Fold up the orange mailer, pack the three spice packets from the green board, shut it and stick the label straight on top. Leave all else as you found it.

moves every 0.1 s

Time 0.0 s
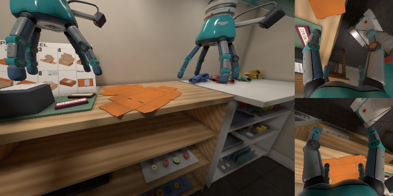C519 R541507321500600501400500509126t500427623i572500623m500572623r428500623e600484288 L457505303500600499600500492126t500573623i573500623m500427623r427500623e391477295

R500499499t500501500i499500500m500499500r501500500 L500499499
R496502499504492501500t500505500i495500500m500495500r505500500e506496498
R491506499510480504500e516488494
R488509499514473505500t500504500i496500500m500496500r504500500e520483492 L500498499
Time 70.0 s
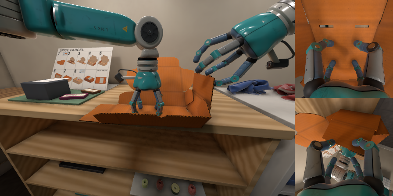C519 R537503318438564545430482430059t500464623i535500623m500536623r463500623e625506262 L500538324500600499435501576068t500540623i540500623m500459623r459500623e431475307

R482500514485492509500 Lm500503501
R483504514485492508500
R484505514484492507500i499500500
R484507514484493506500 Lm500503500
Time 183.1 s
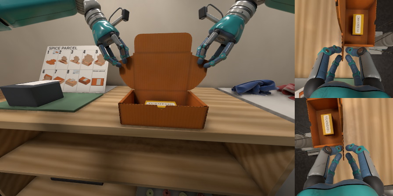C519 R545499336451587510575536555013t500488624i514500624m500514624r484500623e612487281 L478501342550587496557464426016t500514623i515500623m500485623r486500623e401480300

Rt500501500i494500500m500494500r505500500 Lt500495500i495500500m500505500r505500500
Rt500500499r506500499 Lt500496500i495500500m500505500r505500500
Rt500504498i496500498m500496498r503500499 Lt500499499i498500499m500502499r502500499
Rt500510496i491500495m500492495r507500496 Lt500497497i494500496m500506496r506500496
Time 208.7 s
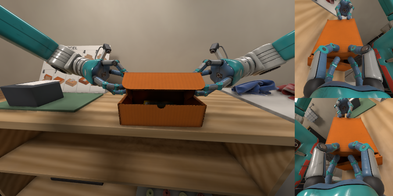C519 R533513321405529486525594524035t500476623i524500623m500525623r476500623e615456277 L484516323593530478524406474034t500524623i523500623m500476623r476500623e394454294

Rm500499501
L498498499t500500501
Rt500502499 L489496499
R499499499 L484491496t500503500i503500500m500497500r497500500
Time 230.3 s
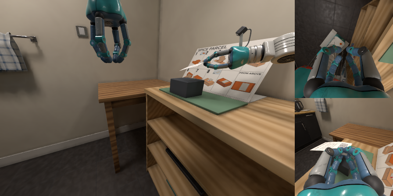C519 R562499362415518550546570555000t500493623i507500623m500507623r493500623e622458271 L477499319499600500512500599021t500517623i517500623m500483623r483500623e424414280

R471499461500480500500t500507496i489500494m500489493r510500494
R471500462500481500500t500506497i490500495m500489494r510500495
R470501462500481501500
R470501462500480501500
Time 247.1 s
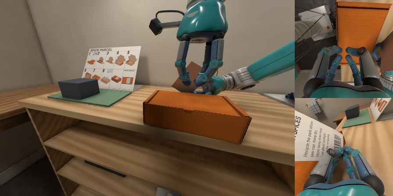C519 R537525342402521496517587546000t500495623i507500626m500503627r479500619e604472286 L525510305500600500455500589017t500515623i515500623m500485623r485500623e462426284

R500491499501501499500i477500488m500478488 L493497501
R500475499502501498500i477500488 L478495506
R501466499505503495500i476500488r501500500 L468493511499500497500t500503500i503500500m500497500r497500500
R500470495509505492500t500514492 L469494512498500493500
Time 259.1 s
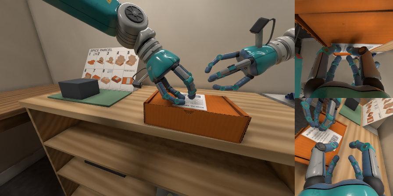C519 R550510327418550529546526585040t500473623i526500623m500526623r474500623e618435264 L525521310564574480476544586022t500518623i518500623m500482623r482500623e427452303

hold
hold
hold
L499504498499498500500
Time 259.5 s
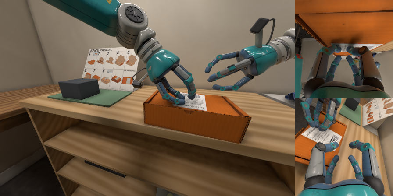C519 R550510327418550529546526585040t500473623i526500623m500526623r474500623e618435264 L525521310564574480475544586022t500518623i518500623m500482623r482500623e427452303

L499504498499495500500
L499504498500494501500
R500498500 L500503498500494501500i507500503
L500503498500494500500
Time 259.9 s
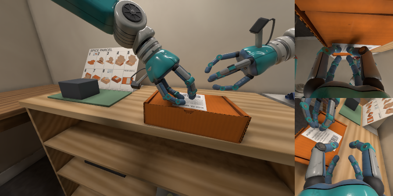C519 R550510327418550529546526585040t500473623i526500623m500526623r474500623e618435264 L525522310566574486468544584022t500517623i517500623m500482623r482500623e427448302

L499503499499495500500t500505502
hold
hold
R499500506495498506500t500505500i496500500m500496500r504500500e499511509 L499498499500499501500i508500503
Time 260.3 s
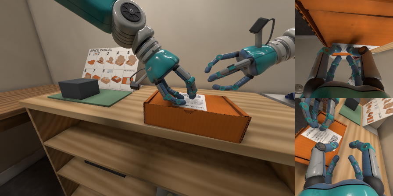C519 R550510327418549528545527585039t500474623i526500623m500526623r474500623e618435264 L525521310566574488465545582022t500518623i517500623m500482623r482500623e428446302

R498501511490497510500i495500500e497517515 L498493499
R499501508492498507500m500495500r504500500e498513511 L499493499500500500500i507500502e495501500
R499498502t500503499i496500499m500496499r504500499 Lt500499500e492510503
R499497499t500507498i491500497m500491497r509500497 Lt500497499i496500498e493513504
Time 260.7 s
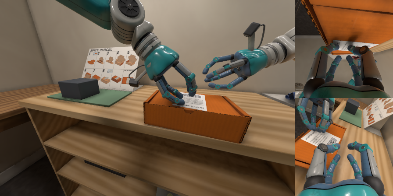C519 R549511330413544521540538583028t500479623i521500623m500521623r479500622e617440268 L524520310566574488465544582026t500521624i525500626m500482623r482500623e426447302

R500498500500500501500t500501500i499500500m500499500r501500500 L500498499t500499499i497500498m500497501r497500500e493514504
R499500505496499505500t500498501i502500501m500502501 L502495500502501505500t500509499i505500498m500489501r489500500e502505502
R498501511491498509500r497500502 L503492500504503512500t500517499i515500499m500482500r482500500e515491498
R497502514488497512500m500502501 L505490500505504515500e525481495
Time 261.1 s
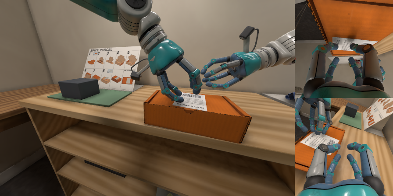C519 R549511333409538515534550580028t500479623i521500623m500521623r479500623e616443271 L525518310557582489462537585048t500532623i530500624m500470623r470500623e427448302

R496503515488496513500 L505490499505504515500t500508500
R491506516488497513500e490533520 L504491499505504515500
R487511516489497512500e488538520 L504494499505504515500
R482517515493498508500e484536520 L505496499505504515500
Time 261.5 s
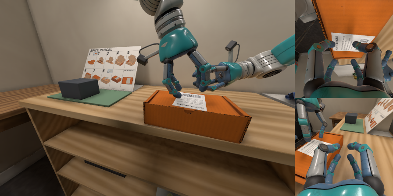C519 R544515340403522505519568571029t500479623i521500623m500521623r479500623e610456280 L526515310536593493461522590059t500537623i537500623m500464623r464500623e439440299

R475521512497499504500 L504498499505504516500
R472524508 L504500499506504516500
R474525504 L504501500506504515500
R482517499 L504502500505504515500
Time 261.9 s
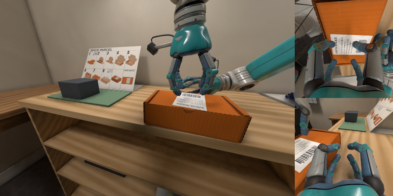C519 R533525344402520504517569570029t500479623i521500623m500521623r479500623e602468287 L527516311513599499464506593059t500537623i537500623m500464623r464500623e453437295

R491506494 L504503499505504515500
R497499493 L503506499504503510500
L501510499
L499511500
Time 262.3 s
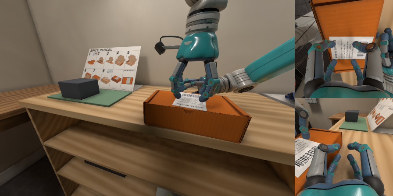C519 R532526342402520504518569570029t500479623i521500623m500521623r479500623e602468287 L528520311501600503467498594059t500537623i537500623m500464623r464500623e462439292

L499508500
R500499499 L500503499
hold
L500499499
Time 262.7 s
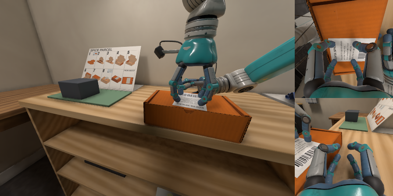C519 R532526342402520504518569570029t500479623i521500623m500521623r479500623e602468287 L528522311502600503467498594059t500537623i537500623m500464623r464500623e462440292

hold
hold
hold
L500501499
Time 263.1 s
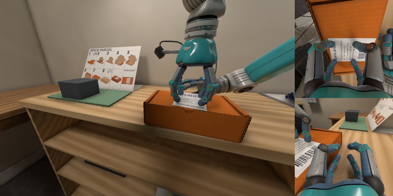C519 R532526342402520504518569570029t500479623i521500623m500521623r479500623e602468287 L528522311502600503467498594059t500537623i537500623m500464623r464500623e462440292

L501503500500499500500
L500504500
L500503499500499500500
L500502499500498500500
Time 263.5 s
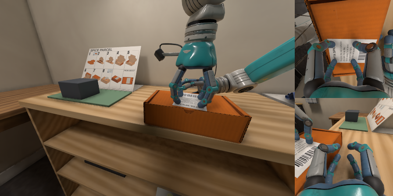C519 R532526342402521504518569570029t500479623i521500623m500521623r479500623e602468287 L528523311501600503465498594060t500537623i536500623m500464623r464500623e463441293

L501502499500496500500
L501502498500495500500
L501502498500494500500
L502502498500494500500
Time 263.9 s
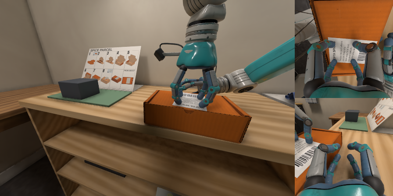C519 R532526342402521504518569570029t500479623i521500623m500521623r479500623e602468287 L528523311501600503458498591059t500537623i537500623m500464623r464500623e463441292

L501502498500495500500
Li499500500m500499501e499503502
L500502499500498499500r498500500
hold
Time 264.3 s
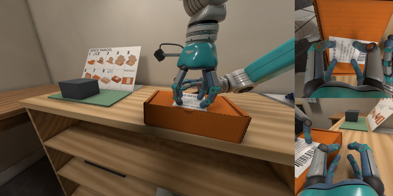C519 R532526342402521504518569570029t500479623i521500623m500521623r479500623e602469287 L529523311501600503455498589059t500537623i536500623m500464623r464500623e463441293

Li500500501
L501502500
L503501502m500498501r501500500
L504501506501500500500r501500500e502509503
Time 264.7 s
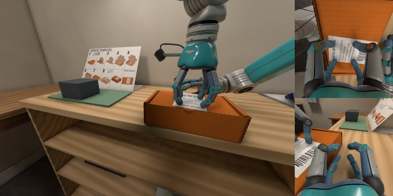C519 R532526342402521504518569570029t500479623i521500623m500521623r479500623e602469287 L529523312501600502455498589060t500537623i538500623m500464623r463500623e464442293

L505501510e501513505
L505502513e503515505
L506501514i497500500e504515504
L507501513e505517504
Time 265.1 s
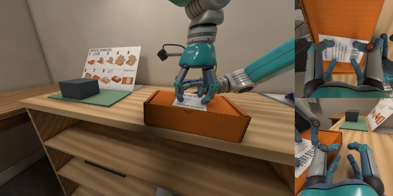C519 R532526342402521504518569570029t500479623i521500623m500521623r479500623e602469287 L532523317501600502455498589061t500537623i537500623m500462623r464500623e465447295

L506501513m500502500e505517504
L505501512e505513502
L503502507i498500500e504508501
L501502503m500502500
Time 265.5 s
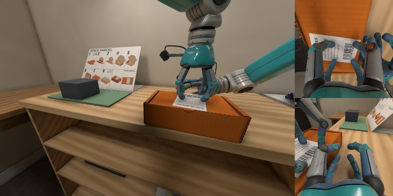C519 R532526342402521504518569570029t500479623i521500623m500521623r479500623e602469287 L533523321501600502455498589061t500537623i537500623m500462623r464500623e466452295

Lm500502500
Lm500503500
R500498501 L500501501
R502496505 L500495501i497500500
R505492509t500496500i504500500m500504500r496500500 L498487500t500504500i502500500m500498500r496500500
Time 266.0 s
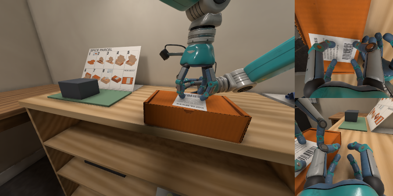C519 R532526344402520504518569570030t500478623i521500623m500521623r479500623e602469287 L533522321501600503455498589059t500537623i535500623m500464623r464500623e466452295

R515479506t500488500i512500500m500512500r488500500 L488472498t500513500i513500500m500488500r487500500
R524466500t500497500i503500500m500503500r497500500 L475462496t500503500i505500500m500496500r497500500
R530462494t500492500i508500500m500508500r491500500 L465465495t500507500i510500500m500491500r492500500
R533466489t500487500i514500500m500514500r486500500 L458473495t500512500i514500500m500486500r486500500
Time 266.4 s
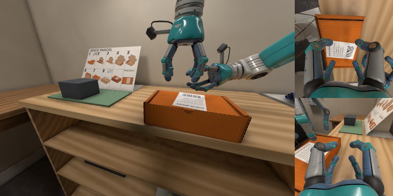C519 R543513343402521505518569570047t500469624i530500623m500530623r470500624e607461284 L521508320501600504455497589077t500546624i545500624m500455624r455500623e455442296

R536471484t500478500i522500500m500522500r478500500 L454479495t500516500i516500500m500484500r484500500
R537476480500500500500t500475500i526500500m500526500r474500500 L453483494
R538478478t500482499i520500499m500520499r480500499 L452485494
R538480477t500490499i512500499m500512499r488500499 L452486495
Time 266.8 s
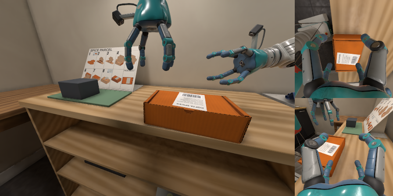C519 R560502335402521505518569570100t500443624i556500623m500556624r444500624e617452274 L500501318502600504455498589104t500559624i559500624m500442624r441500623e434434296

R538480477 L451486495
R535481478e522493474 L455487495
R522488486 L473491497
L491496498
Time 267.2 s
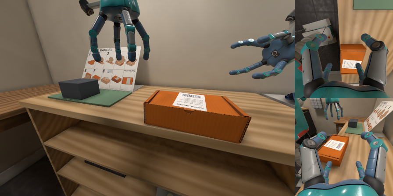C519 R572497328402521505518569570105t500441623i559500623m500559623r441500623e626448263 L485497316502600504455497589105t500560624i559500624m500441624r441500623e417431293

R500499500
L500499500
hold
R500498499
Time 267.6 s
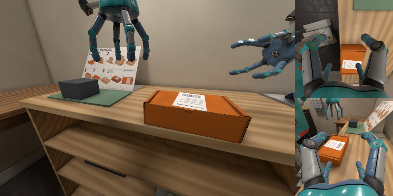C519 R572497328402521505518569570105t500441623i559500623m500559623r441500623e626448263 L485497316501600503455498589105t500560624i559500624m500441624r441500623e417431293

hold
hold
hold
hold
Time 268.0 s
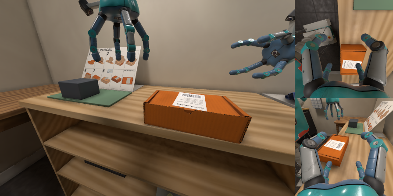C519 R572497328402521505518569570105t500441623i559500623m500559623r441500623e626448263 L485497316501600503455498589105t500560624i559500624m500441624r441500623e417431293

hold
hold
hold
hold
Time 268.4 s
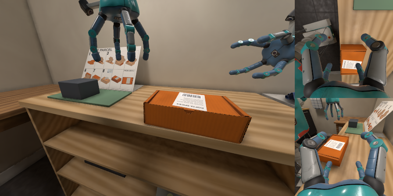C519 R572497328402521505518569570105t500441623i559500623m500559623r441500623e626448263 L485497316501600503455498589105t500560624i559500624m500441624r441500623e417431293

done
